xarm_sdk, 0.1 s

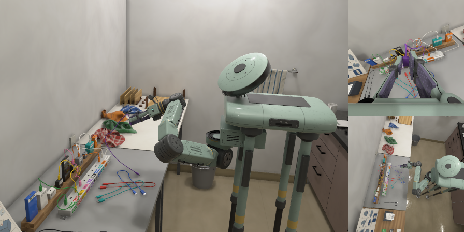R 663 -64 1163, 90 7 -44, -10 -93 -36, 16. Base. Camera 281 1556 1734, 10 -94 -31, -99 -12 4
arm.set_servo_cartesian([663.4, -64.2, 1162.8, -141.0, -55.6, -39.7])
arm.set_gripper_position(113)
base.move(0.0, 0.0, 0.0)

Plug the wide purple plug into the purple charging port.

arm.set_servo_cartesian([706.8, -33.1, 1146.8, -139.8, -57.7, -39.1])
arm.set_gripper_position(4)
